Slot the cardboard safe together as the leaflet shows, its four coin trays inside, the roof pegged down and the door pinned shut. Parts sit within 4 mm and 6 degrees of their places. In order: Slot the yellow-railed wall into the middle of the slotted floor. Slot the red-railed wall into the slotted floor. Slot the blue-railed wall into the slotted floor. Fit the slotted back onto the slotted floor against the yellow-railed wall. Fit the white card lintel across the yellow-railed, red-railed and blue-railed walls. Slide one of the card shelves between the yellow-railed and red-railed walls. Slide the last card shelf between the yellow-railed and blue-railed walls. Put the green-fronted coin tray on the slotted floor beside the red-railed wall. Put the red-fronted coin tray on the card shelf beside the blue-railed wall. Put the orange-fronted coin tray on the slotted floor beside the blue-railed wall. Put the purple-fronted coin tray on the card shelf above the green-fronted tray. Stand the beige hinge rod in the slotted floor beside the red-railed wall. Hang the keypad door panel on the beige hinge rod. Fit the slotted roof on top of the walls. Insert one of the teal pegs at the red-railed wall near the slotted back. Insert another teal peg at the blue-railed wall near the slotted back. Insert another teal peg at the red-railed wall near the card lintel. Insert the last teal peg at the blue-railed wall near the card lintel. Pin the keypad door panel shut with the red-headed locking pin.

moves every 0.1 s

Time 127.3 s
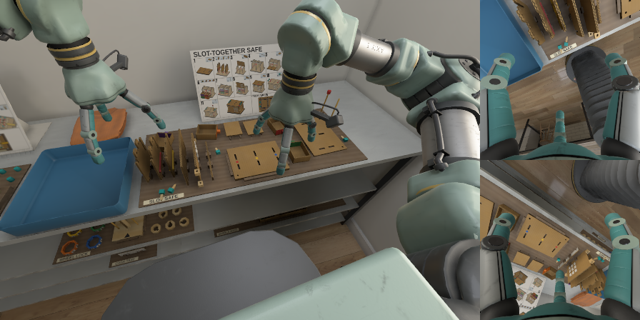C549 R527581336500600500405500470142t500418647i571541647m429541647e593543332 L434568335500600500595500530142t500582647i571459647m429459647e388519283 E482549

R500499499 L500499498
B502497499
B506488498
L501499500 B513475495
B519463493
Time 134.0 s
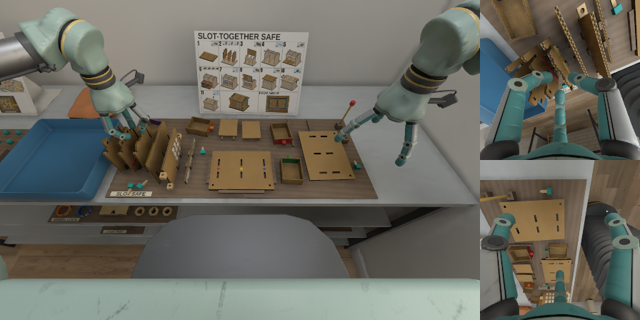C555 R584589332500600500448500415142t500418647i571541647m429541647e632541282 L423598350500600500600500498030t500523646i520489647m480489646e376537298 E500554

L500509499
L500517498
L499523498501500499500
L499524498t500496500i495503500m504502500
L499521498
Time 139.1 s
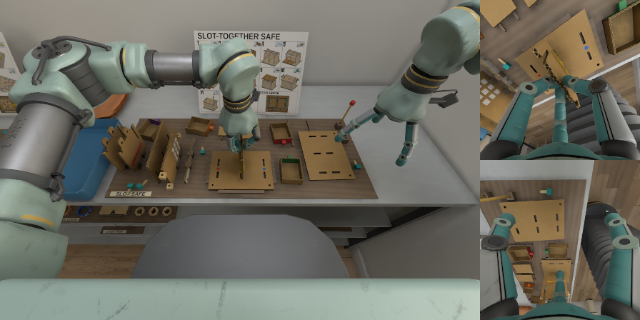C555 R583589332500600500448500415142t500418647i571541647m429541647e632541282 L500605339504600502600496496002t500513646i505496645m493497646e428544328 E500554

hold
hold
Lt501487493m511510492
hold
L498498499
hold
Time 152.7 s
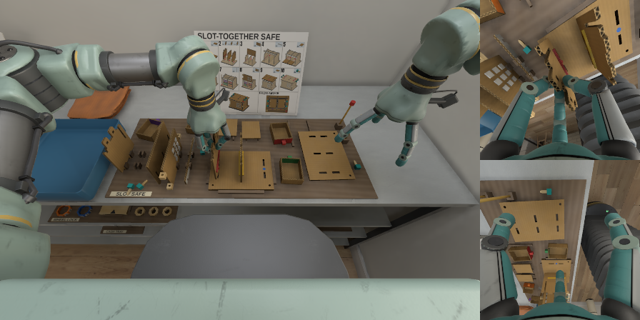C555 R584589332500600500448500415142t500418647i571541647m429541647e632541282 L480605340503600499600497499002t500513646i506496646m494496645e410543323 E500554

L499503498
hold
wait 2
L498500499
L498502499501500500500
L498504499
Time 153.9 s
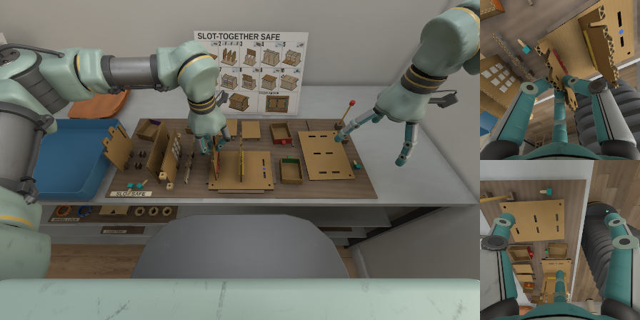C555 R584589332500600500448500415142t500418647i571541647m429541647e632541282 L480606340503600500600497501002t500513646i506496646m494496645e410544323 E500554

L499499499
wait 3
Li489510492
L499499498500500499500
L499501498
L499503498
L498505499
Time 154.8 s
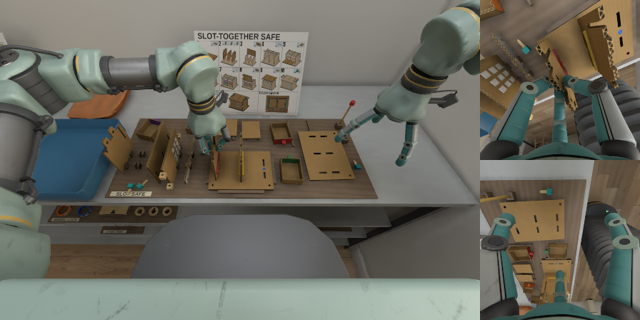C555 R584589332500600500448500415142t500418647i571541647m429541647e632541282 L480606340504600501600496501002t500513646i506496646m495496645e410545323 E500554

L498507499
L499499499500500500500
hold
hold
L499497498
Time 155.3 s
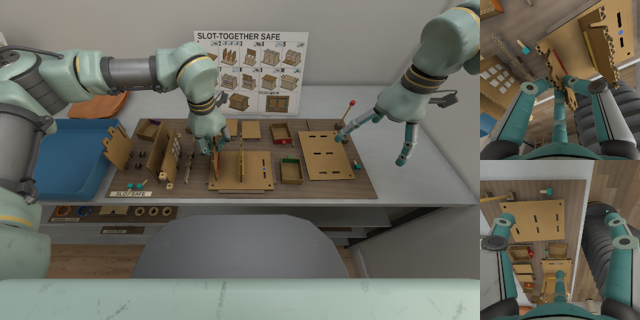C555 R584589332500600500448500415142t500418647i571541647m429541647e632541282 L480607340504600501600496501002t500513646i506496646m495496645e410545323 E500554

hold
hold
hold
L499500499
L499503499
L499505499
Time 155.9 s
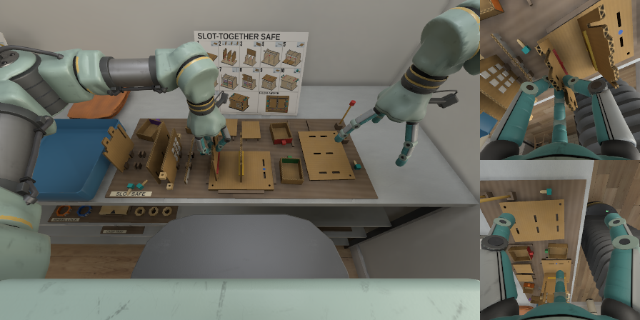C555 R584589332500600500448500415142t500418647i571541647m429541647e632541282 L480607340504600501600496501002t500513646i506496646m495496645e409545323 E500554

L498506499
L498506499
hold
L499502498
hold
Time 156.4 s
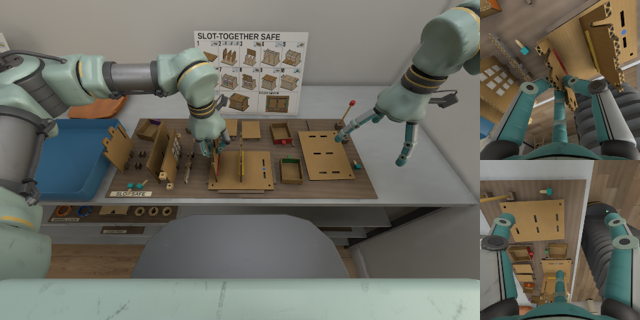C555 R584589332500600500448500415142t500418647i571541647m429541647e632541282 L480609340504600501600496501002t500513646i506496646m495496645e409547323 E500554

hold
Lt500492496i494505496m508505495
Lt500499500i499501500m501501500
Lt500501500i501499500m499499500
Lt500503500i502499500m498499500
Lt500503499i503499499m497498499
Lt500507500i509495500m492496500
Lt500508500i509495500m490496501
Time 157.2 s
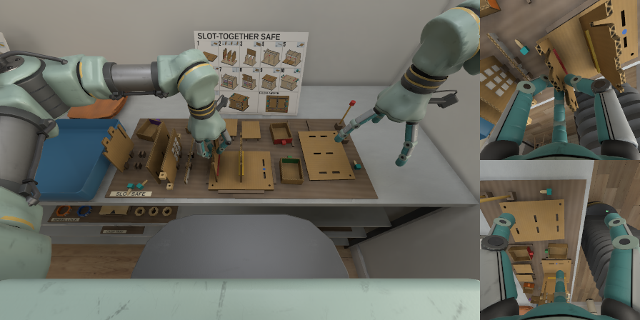C555 R584589332500600500448500415142t500418647i571541647m429541647e632541282 L480610340504600501600496501012t500518646i510494646m491493645e409547323 E500554

Lt500503500
Li504498500m495498501
hold
L499494499
L499485499
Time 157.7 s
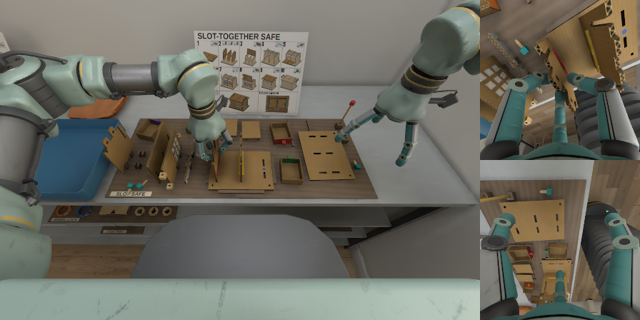C555 R584589332500600500448500415142t500418647i571541647m429541647e632541282 L480609340504600501600496501025t500521646i518490646m482490647e409547323 E500554

L499471499
L499457499
L493449500t500502500i502499500m498499500
L481448501
L465457503m498499500
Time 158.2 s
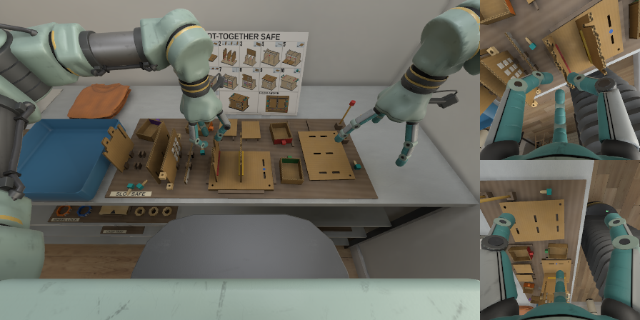C555 R584589332500600500448500415142t500418647i571541647m429541647e632541282 L478593340504600501600496501028t500523646i519489646m481489647e407535321 E500554

L450472504
L439486506500501501500
L435494506
L434497507
L434498507500501501500
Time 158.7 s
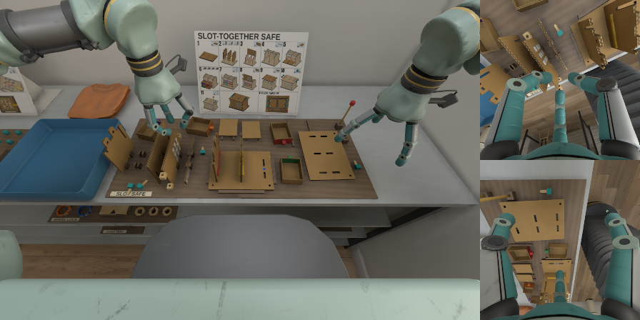C555 R584589332500600500448500415142t500418647i571541647m429541647e632541282 L454586343503600501600497500030t500523646i520489646m480489647e390530310 E500554

L434499507
L434499507500501502500
L434499507
L434499507
L435500507500501501500
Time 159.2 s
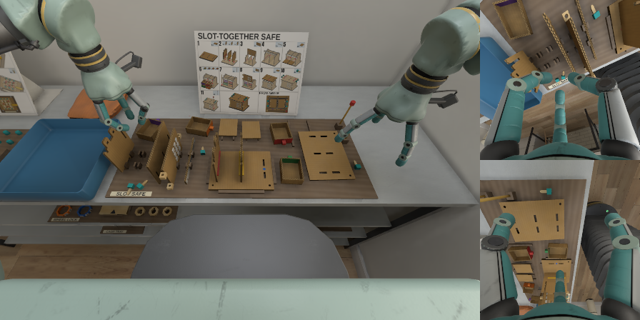C555 R584589332500600500448500415142t500418647i571541647m429541647e633541282 L426585347502600501600498499030t500523646i520489646m480489647e376531296 E500554

L435503506500501502500
L440509506
L451520504
L466528503
L483529501
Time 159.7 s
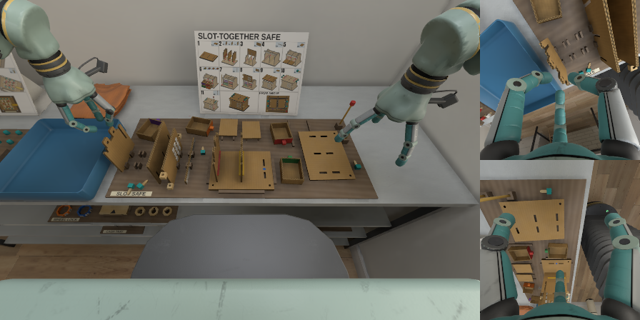C555 R584589332500600500448500415142t500418647i571541647m429541647e633541282 L402592350501600500600499498030t500523646i520489646m480489647e369534288 E500554

L494522500500500501500
L500512499
hold
hold
hold
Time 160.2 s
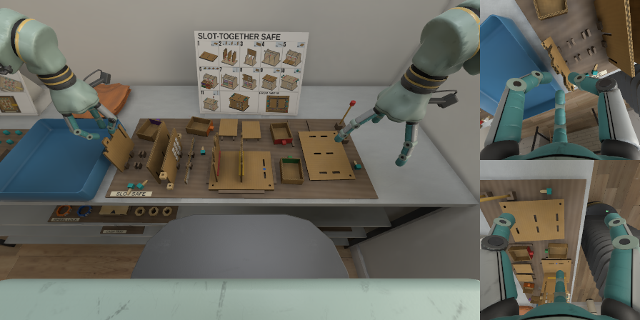C555 R584589332500600500448500415142t500418647i571541647m429541647e633541282 L401598351500600500600500498030t500523646i520489646m480489647e368537287 E500554

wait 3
L501499499
hold
hold
L501498499
hold
hold
L500505499
L500513499
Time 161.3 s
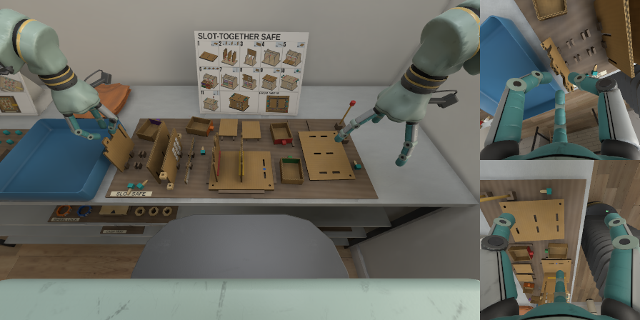C555 R584589332500600500448500415142t500418647i571541647m429541647e633541282 L401599351500600500600500498030t500523646i520489646m480489647e368537288 E500554

L500521498
L500525498t500497500i497502500m504502500
L500523498500500499500t500496500
L500518498t500496500i496502500m504503500
L500510498t500496500i496502500m505503500
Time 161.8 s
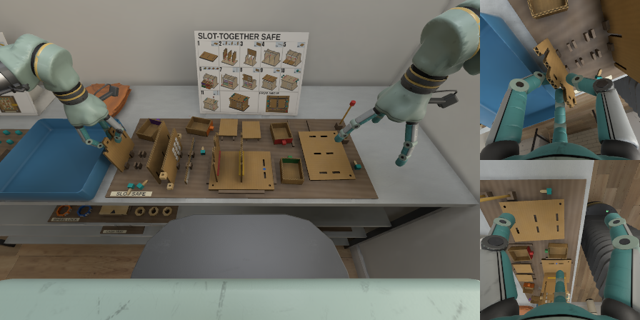C555 R584589332500600500448500415142t500418647i571541647m429541647e633541282 L401608350500600500600500498022t500519646i516491646m484491647e368542288 E500554

L501504499500500500500t500496500i496502500
Lt500496501i496502501m505503500
Lt500496500i496502500m505503499
Lt500495500i496503500m505503500
Lt500495500i495503500m505503500
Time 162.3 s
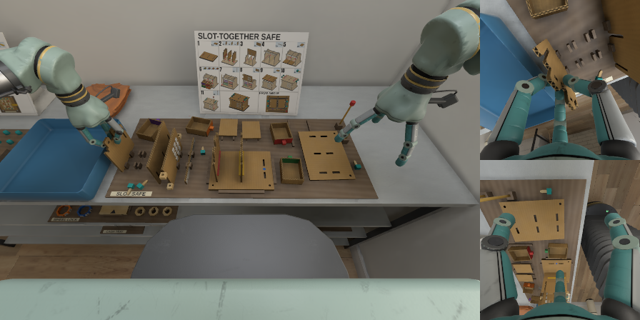C555 R584589332500600500448500415142t500418647i571541647m429541647e633541282 L401609350500600500600500498009t500513647i511494647m490494647e368542288 E500554

Lt500501500i495503500m500500499
Lt500501499i494503499m499500499
Li494504499
L500497499t500492497i494504496m507504497
L500490499t500487495i490507493m513508493
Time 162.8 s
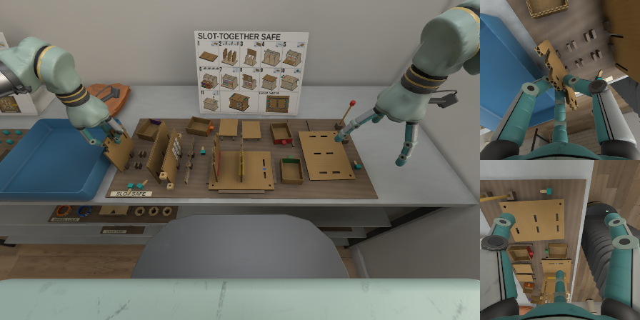C555 R584589332500600500448500415142t500418647i571541647m429541647e633541282 L401609350500600500600500498004t500513647i506495647m492495646e368542288 E500554

L500482499t500484493i486510489m517510490
L500477499
L500477499
L500484499
hold
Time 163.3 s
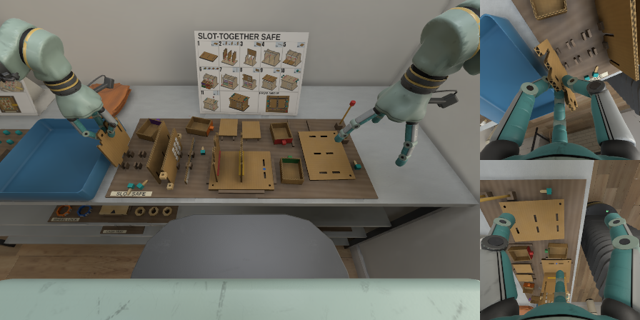C555 R584589332500600500448500415142t500418647i571541647m429541647e633541282 L401601351500600500600500498002t500512647i506495646m494495645e368539288 E500554

hold
hold
L500489499
L500477498
L500461498
L501450498
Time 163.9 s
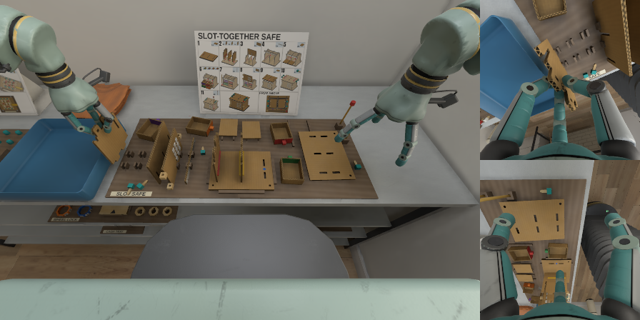C555 R584589332500600500448500415142t500418647i571541647m429541647e633541282 L401595350500600500600500498002t500512647i506495646m494495645e368536287 E500554

L505441499
L512439498
L526445497
L540455495
L553471494i487511490
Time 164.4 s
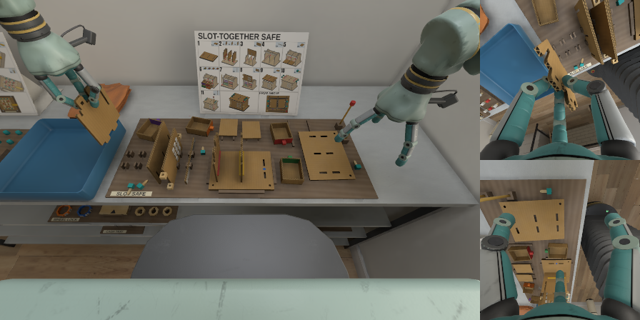C555 R584589332500600500448500415142t500418647i571541647m429541647e633541282 L408572350501600500600499498002t500512647i506495646m494495645e373524289 E500554

L560484494
L564493494500500499500
L565497493
L565499493
L565499493
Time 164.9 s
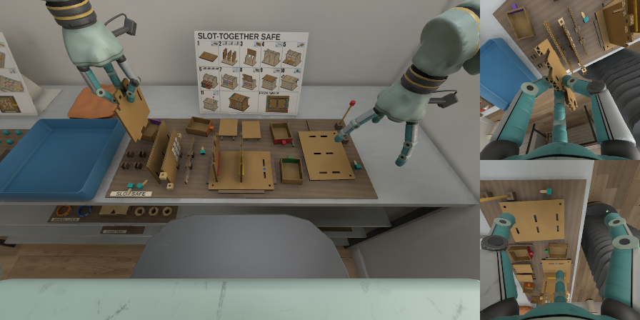C555 R584589332500600500448500415142t500418647i571541647m429541647e632541282 L435568347501600500600499498002t500512647i506496646m494495645e383520300 E500554

L565499493500499499500
L565499493
L565499493500500498500
L565499493501500498500
L565499493
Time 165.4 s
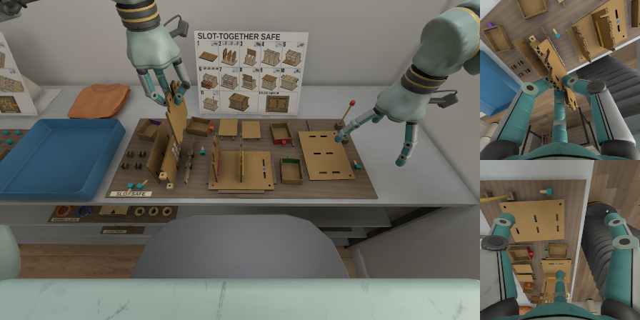C555 R584589332500600500448500415142t500418647i571541647m429541647e632541282 L463568345502600500600498499002t500512647i506496646m494495645e400519313 E500554

L564499493
L564499493
L564499493500500499500i488512490
L564499493e557504519
L564500493500500498500
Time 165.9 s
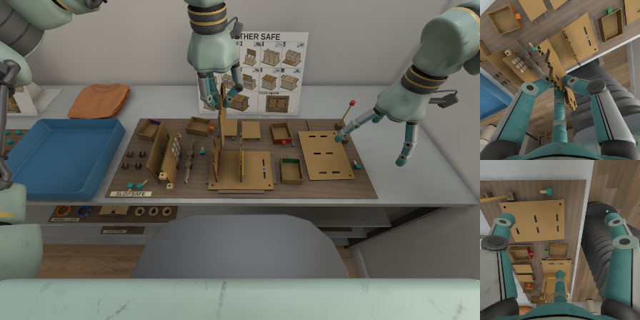C555 R584589332500600500448500415142t500418647i571541647m429541647e632541282 L491568342502600500600498499002t500512647i506496646m494495645e423519322 E500554

L563504493
L560511494
L552526494
L540540495
L525553497501499499500
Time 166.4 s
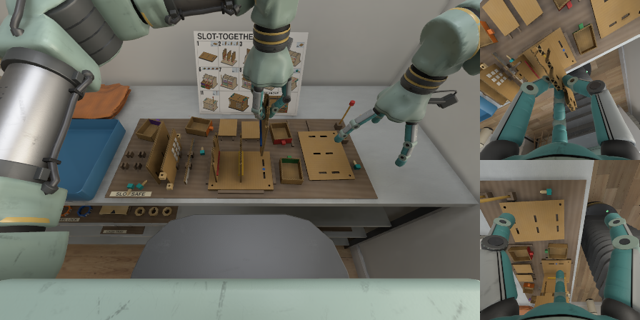C555 R583589332500600500448500415142t500418647i571541647m429541647e632541282 L516576339503600500600497499002t500512647i506496646m494495645e445524327 E500554

L512559498
L503559499
L500555498e501544506
L499544498e501536504
L499532498
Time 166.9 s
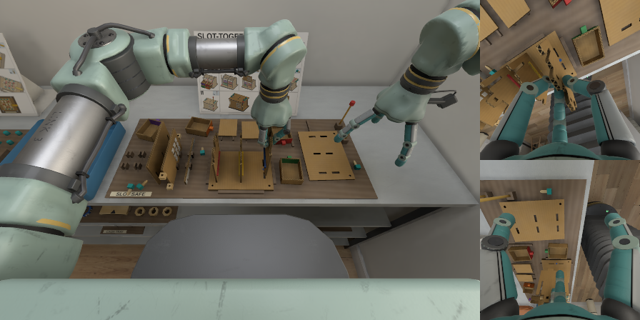C555 R583589332500600500448500415142t500418647i571541647m429541647e632541282 L519601339504600501600496500002t500512647i506496646m494495645e447542329 E500554

L499517499
hold
hold
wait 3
L498498498
Lt499485492i489511491
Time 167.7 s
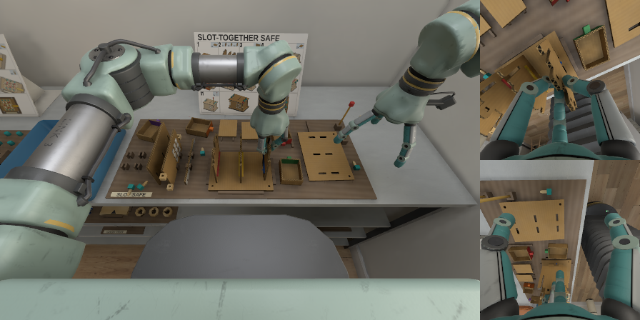C555 R583590332500600500448500415142t500418647i571541647m429541647e632541282 L519606339504600501600496500002t500512647i506496646m494495645e447546330 E500554

hold
hold
L498501499500498499500
L498502499500496498500
L498502499
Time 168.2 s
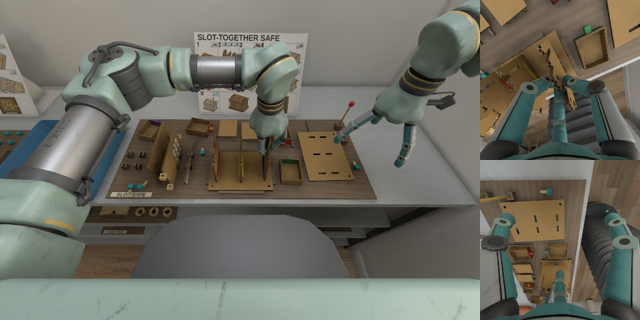C555 R583590332500600500448500415142t500418647i571541647m429541647e632541282 L519607339505600501600495502002t500512647i506496646m495495645e446547330 E500554

hold
hold
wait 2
L498500499500499499500
L498502499
L498504499
